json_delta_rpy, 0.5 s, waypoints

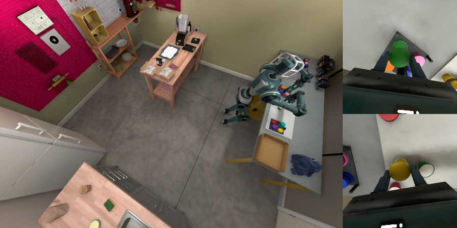R 421 -40 70, 1 0 -100, -4 -100 0, 54. L 531 224 94, -1 -1 -100, -3 -100 1, 54. Base. Camera -783 -1209 1476, -15 39 -91, 96 28 -4

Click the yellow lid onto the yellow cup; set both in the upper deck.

{"right": {"position": {"x": -1.7, "y": -1.4, "z": -38.3}, "grip": 0.40}, "left": {"position": {"x": 0.0, "y": 0.1, "z": -0.1}, "grip": 0.40}, "base": {"forward": 0.0, "left": 0.2, "turn_left": 0.0}}
